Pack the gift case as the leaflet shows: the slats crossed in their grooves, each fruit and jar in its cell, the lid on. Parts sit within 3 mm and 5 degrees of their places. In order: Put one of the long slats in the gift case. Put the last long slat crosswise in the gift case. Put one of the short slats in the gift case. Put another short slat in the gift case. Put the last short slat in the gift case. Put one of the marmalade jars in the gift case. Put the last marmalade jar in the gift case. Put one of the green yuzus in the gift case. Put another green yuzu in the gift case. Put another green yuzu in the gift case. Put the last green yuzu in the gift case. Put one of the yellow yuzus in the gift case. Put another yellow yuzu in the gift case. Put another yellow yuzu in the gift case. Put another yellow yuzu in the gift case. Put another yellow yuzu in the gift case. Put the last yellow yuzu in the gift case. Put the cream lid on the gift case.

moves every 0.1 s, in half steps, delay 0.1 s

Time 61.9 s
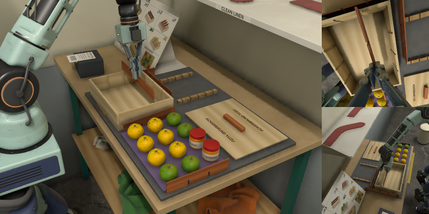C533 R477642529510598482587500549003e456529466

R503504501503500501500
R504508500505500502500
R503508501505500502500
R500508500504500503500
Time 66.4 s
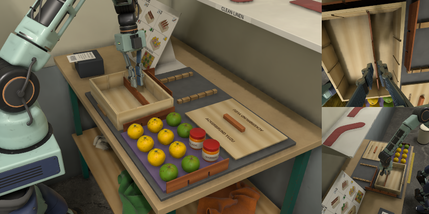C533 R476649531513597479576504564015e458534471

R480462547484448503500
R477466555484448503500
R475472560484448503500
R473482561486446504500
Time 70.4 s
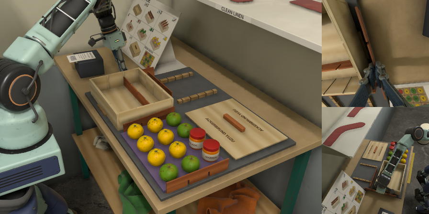C533 R460661568526596495452517586004e453557492

hold
R500500500
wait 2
R500482500500502500500
R500458500502506499500
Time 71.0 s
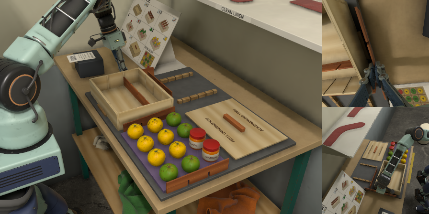C533 R460661568526596495452517586003e453557492

R501428497505518497500
R499408494508532498500
R496404482510544498500e491448471
R495412469512552497500
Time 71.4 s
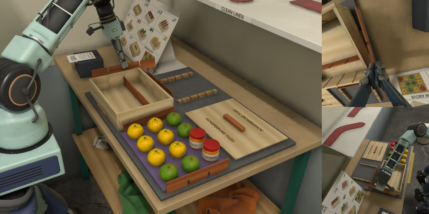C533 R460644567527596496468513594003e451546487

R496438453510556498500
R498458439508558498500
R501472427506558499500
R505480416503560501500
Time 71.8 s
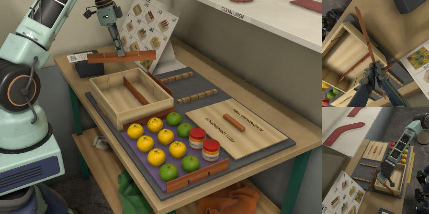C533 R459632558527596493505506600003e449537480

R509492410501560502500
R510502407502560504500
R509516410502558504500
R508528417504558503500
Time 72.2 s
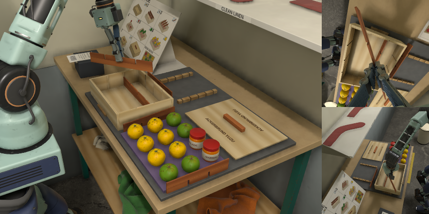C533 R461630536520597485553503585003e448524466

R506540429505558502500
R504542443505554502500
R504536465504542500500
R500526487502528499500
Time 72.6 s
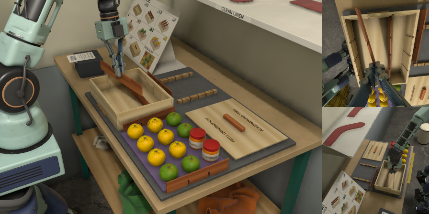C533 R462639521511598482583501556003e449522461

R500514496499514498500
hold
R500500500
hold
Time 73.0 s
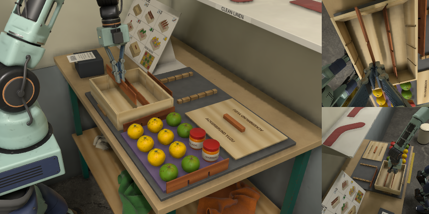C533 R462641520511598481588500548003e449522462

hold
R499504498504500503500
R498508496506502504500
R498510496506502504500
R499508498
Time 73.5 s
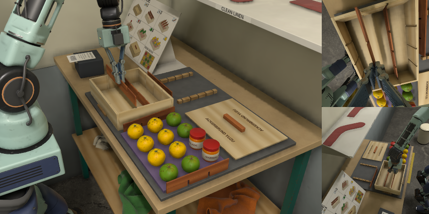C533 R462642520509598484588500548003e449522461

R503504501503498501500
R505504502
R506504504
R506504504500498500500
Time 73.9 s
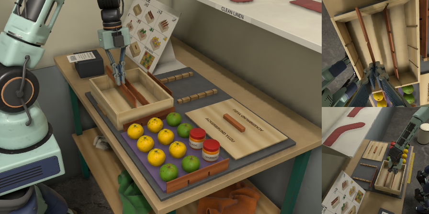C533 R463643520508599485588500548003e450522461

R502504499
R500506496499500498500
R500506496498502496500
R500506496496502497500
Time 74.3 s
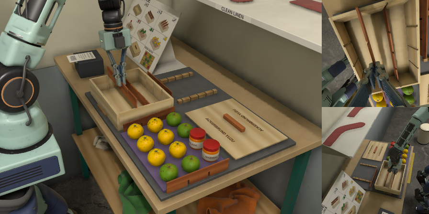C533 R463644520509599485588500548003e450522461

R500506496496498500500
R497506495
R497504493497496499500
R497504495
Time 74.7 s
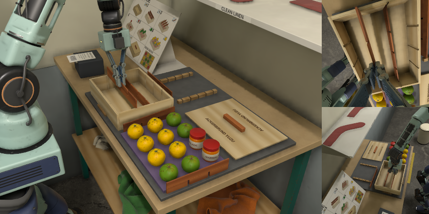C533 R462645520509598484587500549003e450522462

R499506498497500499500
R501510502
hold
R501502502500502500500
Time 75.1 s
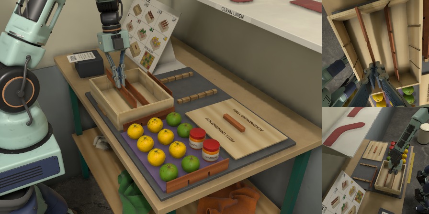C533 R462646520510598483587500549003e450523463

hold
hold
R500502500497500499500
R500504500
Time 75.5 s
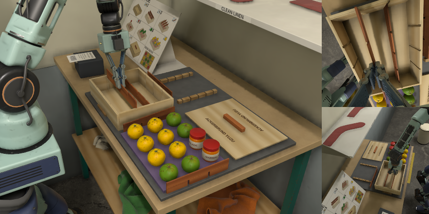C533 R462646520510598483588500548003e450524463

R499514503
R498524501498500501500
R500534500
R500536500
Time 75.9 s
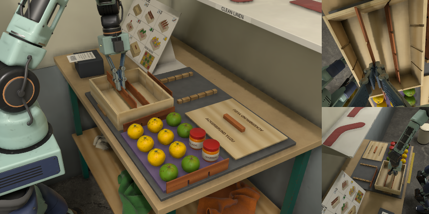C533 R462650520510598481588501548003e452527467

R500534500
R500532500
R500528500
R500518500
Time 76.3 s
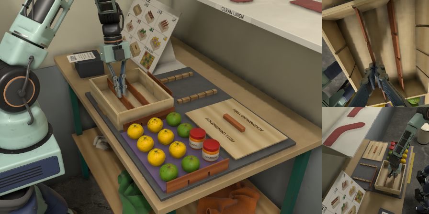C533 R462658520510598481588501548003e453530470

R500510500
R500504500500500500510
R499502498500500500509
hold
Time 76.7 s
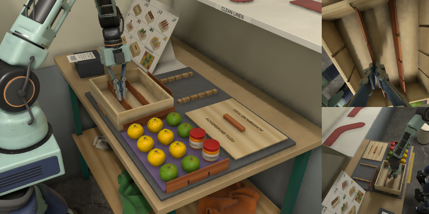C533 R462659520510598481587500548004e453530470

R500500500
hold
hold
hold
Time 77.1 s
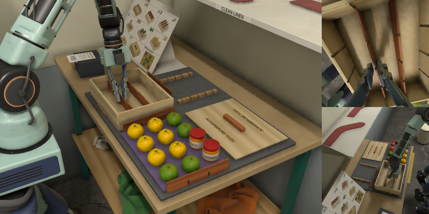C533 R462660520510598481587500548015e453530470

hold
hold
hold
hold
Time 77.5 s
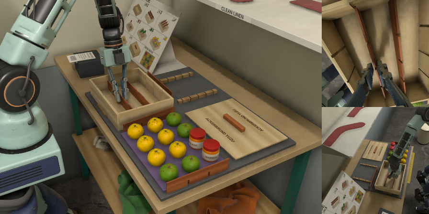C533 R462660520510598481587500548015e453530470

hold
hold
R500480500e503492488
R503462501
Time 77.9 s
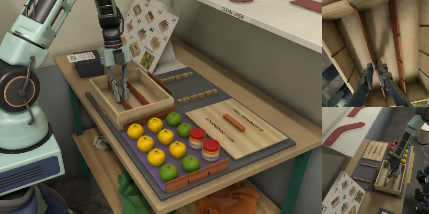C533 R462658520510598481587500548015e453530469

R511454508504500503500
R522456518506500504503
R544460537510500502503
R566464555515500500503
